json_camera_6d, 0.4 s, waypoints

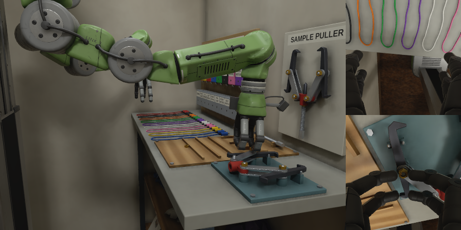R 190 90 688, -7 98 18, -8 18 -98, 15, tips 18 -15 130, 18 15 131, -18 15 130, -18 -15 131. L -136 -80 1205, 1 98 18, 31 17 -94, 126, tips 18 74 147, 18 -74 147, -18 -74 147, -18 74 147. Base. Camera 259, -1 -98 -18
{"right": {"position": [0.190, 0.090, 0.688], "rotation": [0.995, 0.078, -0.066, -0.079, 0.177, -0.981], "gripper": 0.015, "thumb": [0.018, -0.015, 0.130], "index": [0.018, 0.015, 0.131], "middle": [-0.018, 0.015, 0.130], "ring": [-0.018, -0.015, 0.131]}, "left": {"position": [-0.136, -0.080, 1.205], "rotation": [0.951, -0.062, 0.303, 0.309, 0.171, -0.936], "gripper": 0.126, "thumb": [0.018, 0.074, 0.147], "index": [0.018, -0.074, 0.147], "middle": [-0.018, -0.074, 0.147], "ring": [-0.018, 0.074, 0.147]}, "base": [0.000, 0.000, 0.000]}

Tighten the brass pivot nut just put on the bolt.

{"right": {"position": [0.190, 0.090, 0.689], "rotation": [0.989, 0.090, -0.120, -0.134, 0.175, -0.975], "gripper": 0.000, "thumb": [0.018, -0.010, 0.130], "index": [0.018, 0.013, 0.131], "middle": [-0.018, 0.010, 0.130], "ring": [-0.018, -0.010, 0.130]}, "left": {"position": [-0.136, -0.080, 1.206], "rotation": [0.951, -0.062, 0.303, 0.309, 0.172, -0.935], "gripper": 0.126, "thumb": [0.018, 0.074, 0.147], "index": [0.018, -0.074, 0.147], "middle": [-0.018, -0.074, 0.147], "ring": [-0.018, 0.074, 0.147]}, "base": [0.000, 0.000, 0.000]}
